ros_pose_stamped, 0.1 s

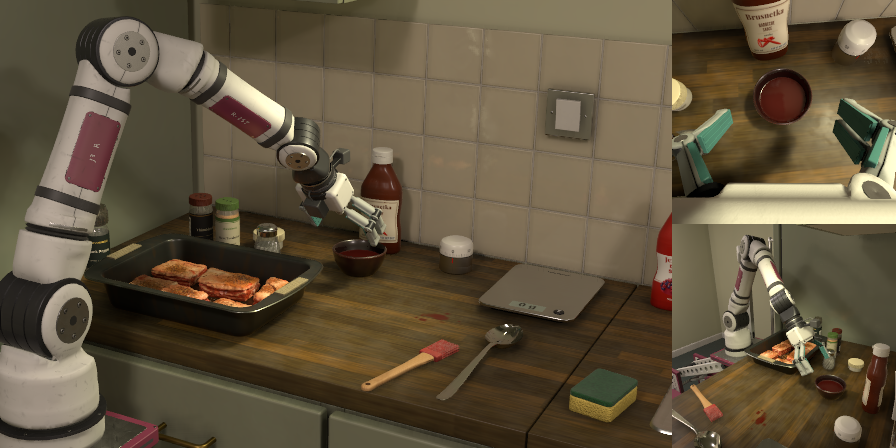R 903 -196 97, 62 -6 -78, -10 -99 0, 120. Camera -805 -1067 754, 84 44 -32, 47 -88 1
pose: {position: {x: 0.9026, y: -0.1961, z: 0.0969}, orientation: {x: 0.942, y: -0.047, z: 0.332, w: 0.017}}
gripper: {position: 0.1200}

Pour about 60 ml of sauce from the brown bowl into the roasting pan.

pose: {position: {x: 0.9213, y: -0.1947, z: 0.0752}, orientation: {x: 0.942, y: -0.047, z: 0.333, w: 0.018}}
